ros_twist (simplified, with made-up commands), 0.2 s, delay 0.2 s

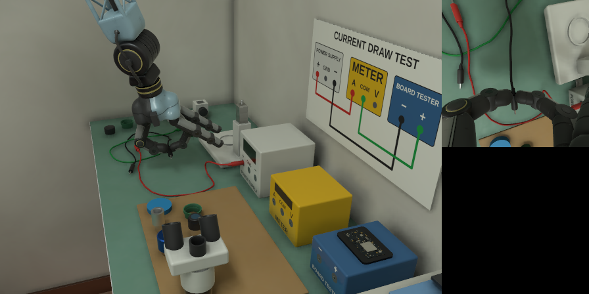R 708 -26 827, 26 0 -97, 72 -67 19, 3, tips 0 -17 156, 30 126 156, 0 10 159, -30 125 156. Camera 101 -793 1321, 64 62 -45, 69 -72 -1

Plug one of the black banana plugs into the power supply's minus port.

twist: {linear: {x: -0.001, y: -0.031, z: 0.022}, angular: {x: -0.17, y: -0.18, z: 0.34}}
gripper: {position: 0.000}
thumb: {thumb_x: 0.000, thumb_y: 0.000, thumb_z: 0.000}
index: {index_x: 0.000, index_y: 0.000, index_z: 0.000}
middle: {middle_x: 0.000, middle_y: 0.000, middle_z: 0.000}
ring: {ring_x: 0.000, ring_y: 0.000, ring_z: 0.000}
